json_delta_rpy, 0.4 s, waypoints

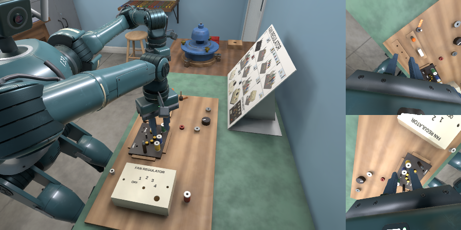R 421 7 111, 1 1 -100, -76 -64 -1, 32. L 353 281 142, 0 -1 -100, 68 -73 1, 30. Base. Camera 560 -424 548, -17 74 -65, 98 20 -3

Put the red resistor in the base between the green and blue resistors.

{"right": {"position": {"x": 90.1, "y": -132.4, "z": -20.8}, "rotation": {"roll": -0.3, "pitch": 0.3, "yaw": 0.0}}, "left": {"position": {"x": 0.2, "y": -0.4, "z": -0.2}}, "base": {"forward": -0.2, "left": -0.1, "turn_left": 0.0}}
